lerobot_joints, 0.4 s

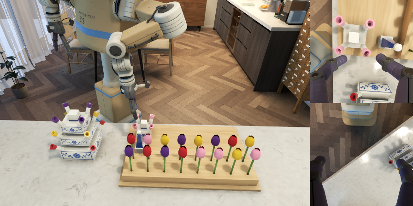R joints 117 -16 -90 87 -84 26 104, 282 37 340, 0 0 -100, 0 100 0, 126, tips 0 -74 146, 0 74 147. L joints 113 75 -136 129 -76 -11 10, 210 455 159, -9 11 -99, 66 75 2, 52, tips 0 35 146, 0 -34 147. Torso joints 742. Base. Camera 678 1019 714, -59 -57 -57, -69 73 0
{"right_j1.pos": 116.6, "right_j2.pos": -15.9, "right_j3.pos": -90.0, "right_j4.pos": 87.1, "right_j5.pos": -83.5, "right_j6.pos": 25.8, "right_j7.pos": 104.4, "right_grip.pos": 100, "right_thumb_x.pos": 0.0, "right_thumb_y.pos": -74.4, "right_thumb_z.pos": 146.1, "right_index_x.pos": 0.0, "right_index_y.pos": 73.6, "right_index_z.pos": 146.7, "left_j1.pos": 112.7, "left_j2.pos": 74.9, "left_j3.pos": -136.4, "left_j4.pos": 129.1, "left_j5.pos": -75.6, "left_j6.pos": -10.6, "left_j7.pos": 10.3, "left_grip.pos": 41, "left_thumb_x.pos": 0.0, "left_thumb_y.pos": 34.8, "left_thumb_z.pos": 145.7, "left_index_x.pos": 0.0, "left_index_y.pos": -34.1, "left_index_z.pos": 146.7, "t1.pos": 742.5, "forward.pos": 0.0, "left.pos": 0.0, "turn_left.pos": 0.0}

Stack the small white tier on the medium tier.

{"right_j1.pos": 116.7, "right_j2.pos": -15.9, "right_j3.pos": -89.8, "right_j4.pos": 86.8, "right_j5.pos": -83.9, "right_j6.pos": 26.0, "right_j7.pos": 104.1, "right_grip.pos": 100, "right_thumb_x.pos": 0.0, "right_thumb_y.pos": -74.4, "right_thumb_z.pos": 146.1, "right_index_x.pos": 0.0, "right_index_y.pos": 73.6, "right_index_z.pos": 146.8, "left_j1.pos": 103.0, "left_j2.pos": 79.3, "left_j3.pos": -134.4, "left_j4.pos": 130.2, "left_j5.pos": -73.5, "left_j6.pos": -18.5, "left_j7.pos": 0.2, "left_grip.pos": 42, "left_thumb_x.pos": 0.0, "left_thumb_y.pos": 34.9, "left_thumb_z.pos": 145.7, "left_index_x.pos": 0.0, "left_index_y.pos": -34.3, "left_index_z.pos": 146.6, "t1.pos": 740.4, "forward.pos": -0.1, "left.pos": 0.0, "turn_left.pos": 0.0}
